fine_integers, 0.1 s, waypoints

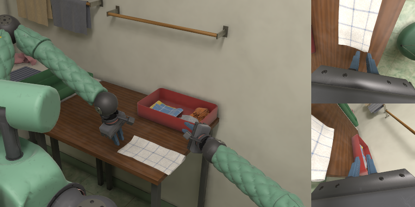R 722 -147 128, 52 85 -11, 34 -8 94, 20. L 567 78 66, 31 0 -95, -95 0 -31, 20. Camera -357 -710 903, 73 48 -48, 56 -83 2
72231,-14744,12808,9672,20231,19914,1981,56698,7759,6645,-20532,20539,-3228,1982

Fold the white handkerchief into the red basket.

70494,-16554,11981,6964,20790,20733,1981,56653,7819,6552,-20531,20541,-3222,1982
